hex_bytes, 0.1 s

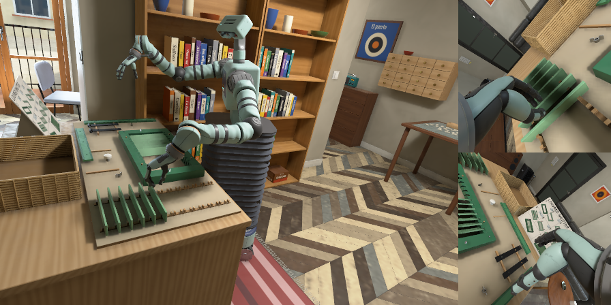R -505 299 1498, 0 100 0, -61 0 -79, 81, tips 13 -10 103, 18 89 104, 3 90 105. L -180 499 802, -1 100 1, 87 0 49, 12, tips 12 -27 104, 20 -52 105, 5 -52 105. Base. Camera 600, 5 40 91, 99 -13 0

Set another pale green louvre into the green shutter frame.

8008008008008008000008008008008008008008008008007FF801818800800800D79800800800800800800800800800800800800
